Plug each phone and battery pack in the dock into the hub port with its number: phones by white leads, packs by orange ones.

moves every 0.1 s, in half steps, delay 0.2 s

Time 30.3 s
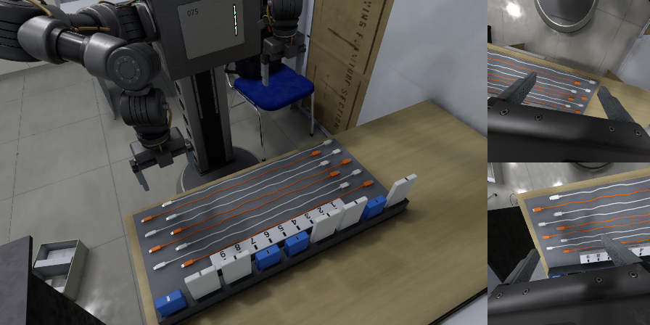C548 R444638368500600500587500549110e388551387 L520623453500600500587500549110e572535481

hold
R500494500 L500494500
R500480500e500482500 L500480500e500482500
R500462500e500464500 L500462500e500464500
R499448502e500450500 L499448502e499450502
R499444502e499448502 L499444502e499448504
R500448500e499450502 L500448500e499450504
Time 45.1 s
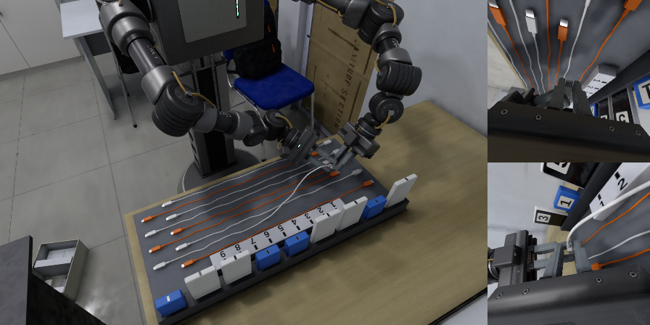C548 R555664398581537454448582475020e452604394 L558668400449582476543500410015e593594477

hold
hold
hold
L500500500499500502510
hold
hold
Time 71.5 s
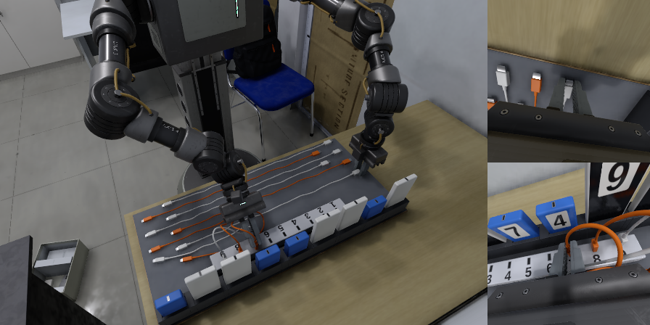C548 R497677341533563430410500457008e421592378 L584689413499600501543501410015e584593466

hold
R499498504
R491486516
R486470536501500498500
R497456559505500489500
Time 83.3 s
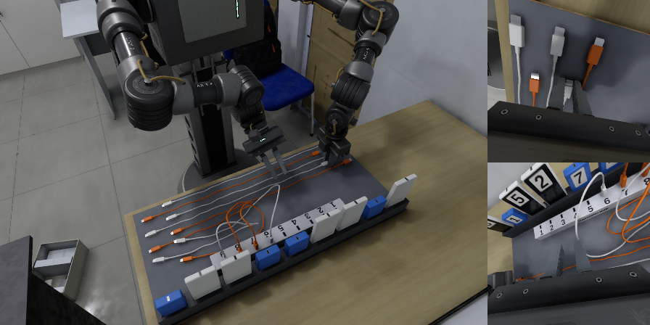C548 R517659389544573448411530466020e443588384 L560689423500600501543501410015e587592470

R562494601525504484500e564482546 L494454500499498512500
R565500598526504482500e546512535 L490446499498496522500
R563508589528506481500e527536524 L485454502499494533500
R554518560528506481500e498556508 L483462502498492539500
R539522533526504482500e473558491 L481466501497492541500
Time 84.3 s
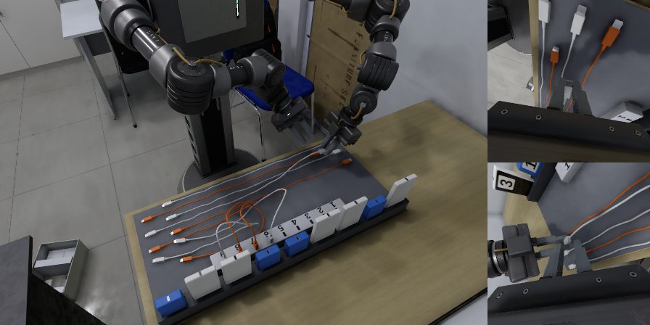C548 R541660422560574470420559489020e462589395 L554674424460591497546517413015e597590482

L477486500497492541500
L478488498497492541500
R500500500 L480492499498492539500
R502504499 L483494495498494531500
R507510496 L486496496498496522500
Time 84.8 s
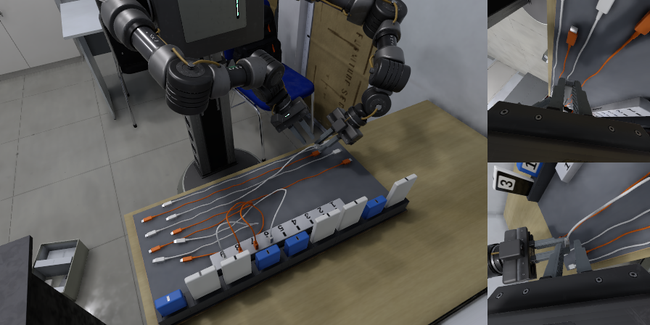C548 R541660422560574470420560489020e461589395 L548669424431572492543531415015e599596489

R512516493
R516520494
R514518493
R510514494 L499500502500500500500
R505506495
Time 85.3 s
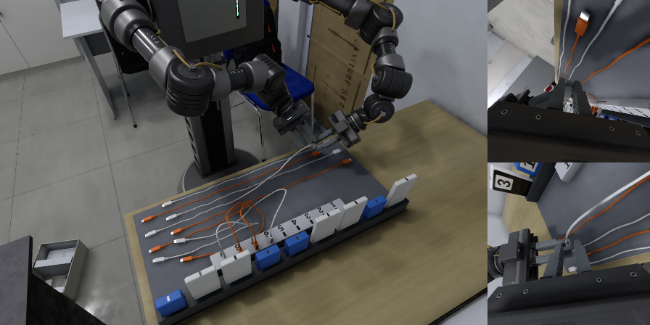C548 R543663421560574470420559489020e461591395 L546668423421560489540537416015e599600490

hold
R500500500
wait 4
L498500501
L495498503
hold
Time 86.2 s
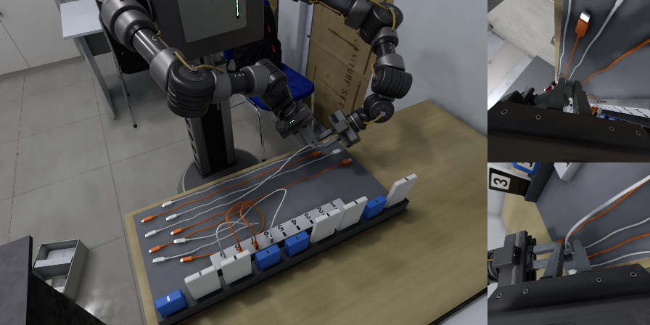C548 R544665420560574470420560489020e461592396 L546668423421560489540537416015e599601490

hold
hold
R500500500500500500480
hold
hold
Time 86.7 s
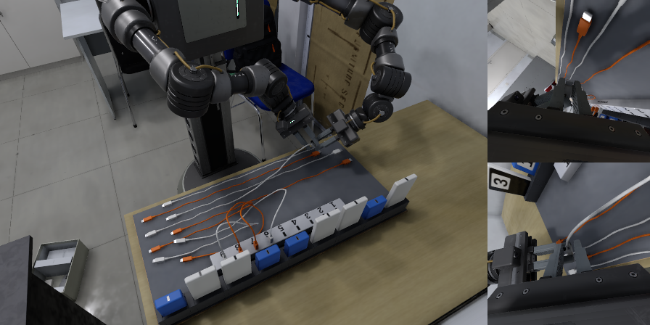C548 R544665420560574470420560489020e461592396 L545668424421560489540537416015e599601491

hold
L500500500500500500510
hold
hold
hold
L504496501
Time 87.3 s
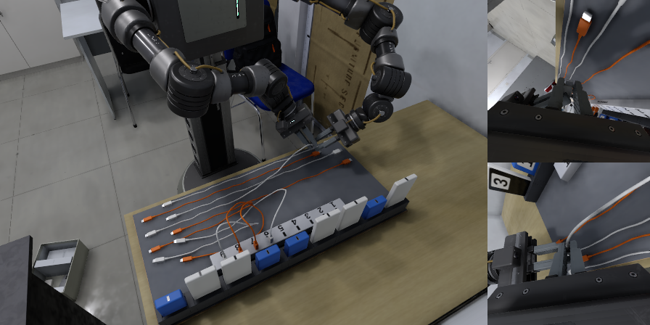C548 R544665420560574470420560489008e461592396 L545668424421560489540537416024e599601491

L518486503
R500498494498500501500 L534476505501500498500
R506492469490498508500 L540476506500502484500
R508486440480496513500 L538482506501506471500
R494484414472494519500 L538490504502508463500
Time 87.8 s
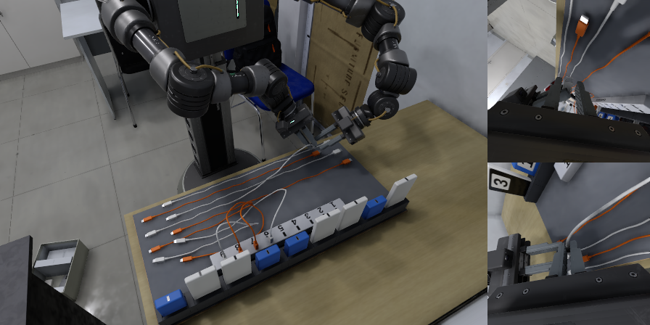C548 R544665420559575470420559488008e461592396 L550665424422561489541537417025e600599491

R471488401469494523500 L541496503504508462500
R450492393467494524500e488458482 L543504501504506462500e501454482
R435496394467494524500 L545512502502506461500
R429500394467494524500 L549518503502508461500
R426508395467494524500 L547522502502508461500
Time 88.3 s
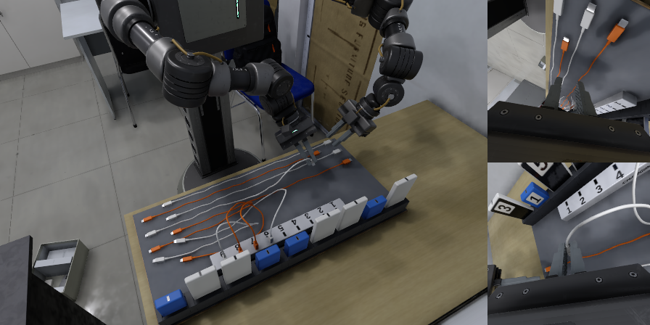C548 R539662397548575454412539471008e461584394 L560664425443582494546525415025e602588489

R431516393467492524500 L548528500502506461500
R442524391469494525500e479492484 L543532501504506462500
R464528387469494523500e489502493 L541536501504508462500
R484532390472494519500e503506503 L537538500502508461500
R501532411e501514502 L532544502502506463500
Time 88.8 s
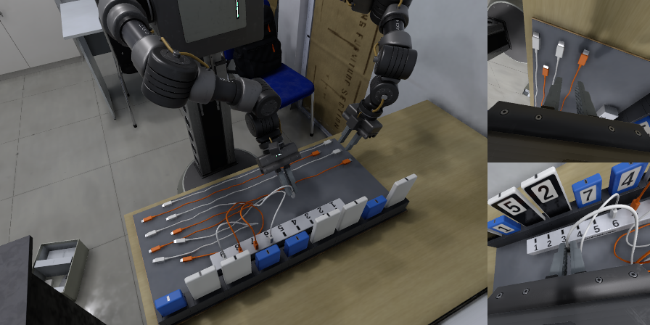C548 R522665371536569437409510459008e454579388 L571671425472596498546512412025e600583484

R510522439e497520503 L527542501501506465500
R508514469500500500500e494516498 L516544500502504476500
Re496510499 L510540501502502486500
L504526501
L504510501499500498500
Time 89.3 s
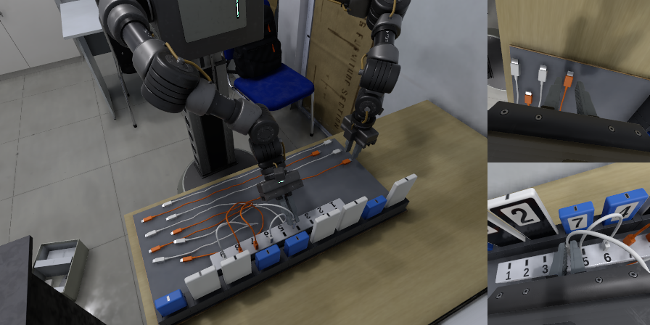C548 R522671354533565431410500457008e453582388 L578681425498600500544501410025e595584478

hold
hold
L498498499
hold
R493502496 L500506500
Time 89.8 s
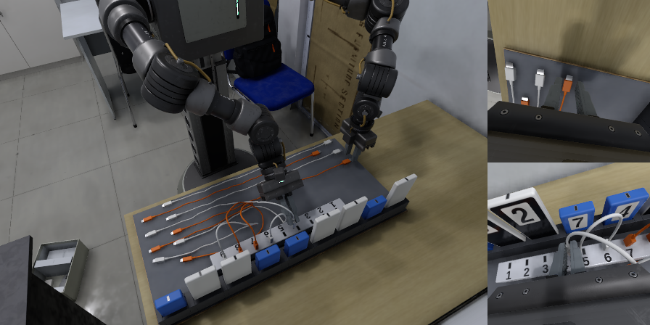C548 R522671354533565431410500457008e453583388 L579683425500600500543500410025e595586477

R479504486 L500516500
R472506482e465512482 L498524501
R472510482e463514482 L498524499
R482512489e474518489 L498518499498502499500
R491510494e490510497 L501512498498502499475
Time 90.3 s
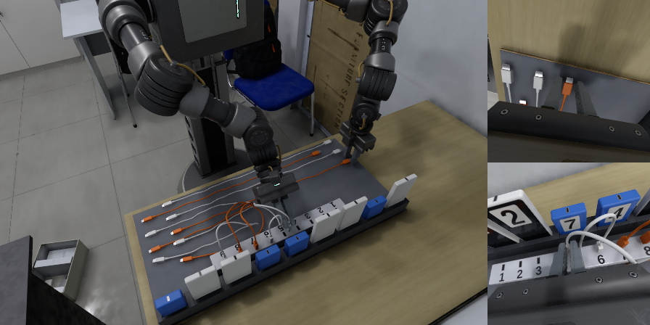C548 R519672352533565431410500457008e450583386 L578687426500600500544500410025e594588477

R500510500
R500510500
R499514502
R499520502
R500526500
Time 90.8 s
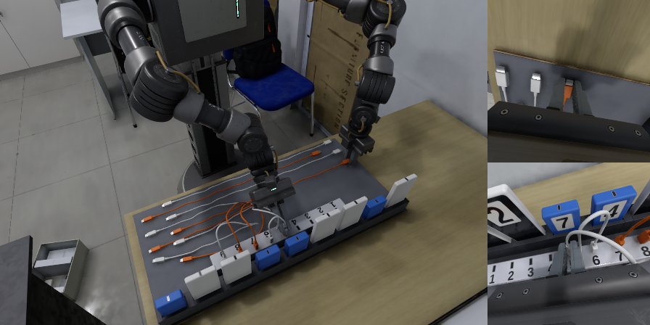C548 R517675351533565431410500457008e447586385 L578689425500600499543499410015e593590476

R501534498 L500502500
R501534498e500528506
R501528498e497524503
hold
hold
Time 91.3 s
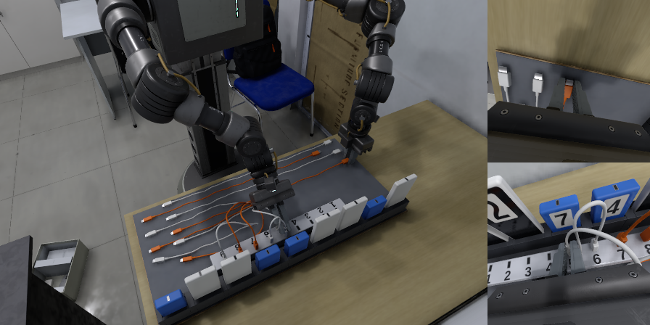C548 R517677351533563430410500457008e447589386 L578689426500600499543499410015e593590476

hold
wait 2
L504504493
L506504491
hold
L503504495
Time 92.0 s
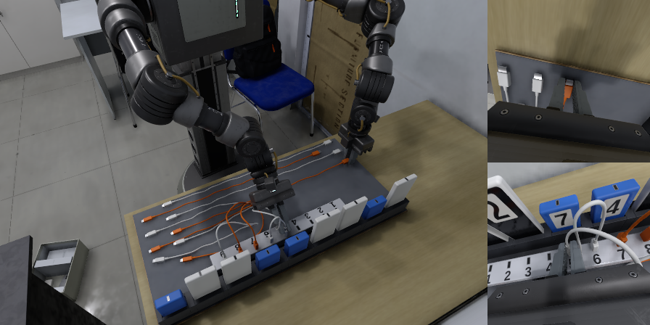C548 R517677351533563430410500457008e447589386 L578689426500600499543499410015e593590476

hold
hold
R500514500
R500502500504500501512
R500500500
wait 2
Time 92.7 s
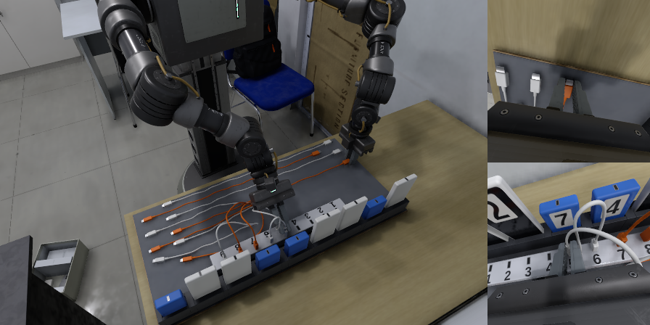C548 R517677351533564430410500457013e446589385 L579689425500600500543500410015e593590476

R499496504
R491484516
R485470533
R489460555505500491500
R499458572509500482500
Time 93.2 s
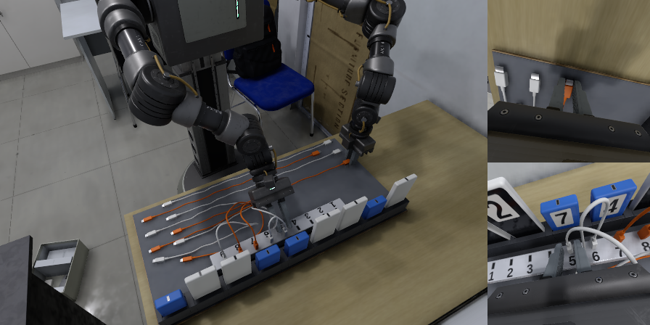C548 R516675353533564431410500457020e446588385 L579689425500600499543499410015e593590476

R514462587513500474500e486496492
R528466597514500471500e499504498
R540474600514500471500
R545478601514500471500
R550482598514500473500
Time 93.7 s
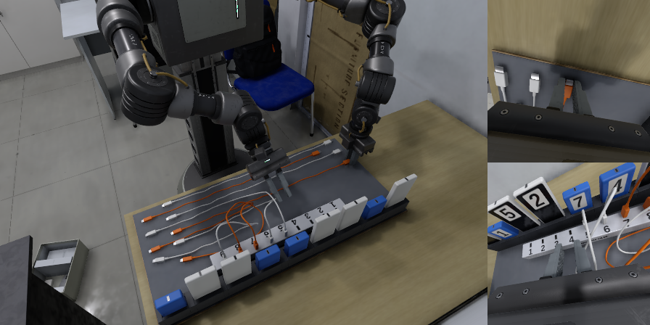C548 R519665373545563436412521458020e442586383 L579689425500600499543499410015e593590476

R552484599513500474500 L498498499
R555486595513500474500 L496476499499500504500
R559488597513500474500e546528531 L494452500495500509500
R562490595511500474500e554516537 L487438501490500520500
R564492594511500474500 L481440501486500527500
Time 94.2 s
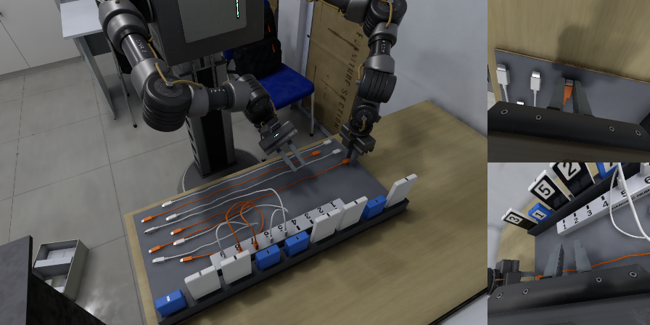C548 R532661397559558443419545462020e448595388 L578686425499600499543499410015e594589477

R567496590514500473500 L477448502485500533500
R570500587517498469500 L473456501484500535500
R568504572515498467500 L471464500484500535500
R561508558515500467500 L469470498482500535500
R549512534515500469500 L469476498482500535500
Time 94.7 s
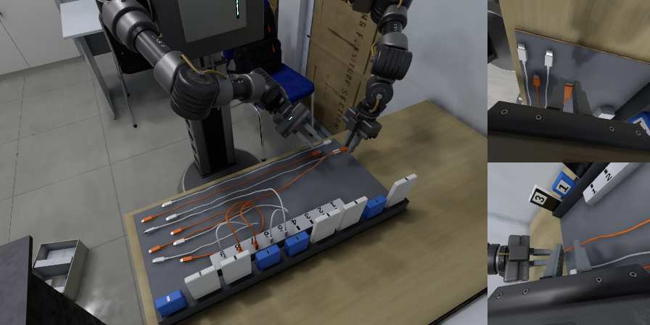C548 R548660419572548449433567468020e463596398 L573673425475596488543500410015e602584488

R535514516513500474500 L472482497482500535500
R521510497508498486500e522484520 L476490496486500527500
R516508494e505502505 L481494495490500520500
R516506488e496512499 L489496495
R520508487e496522501
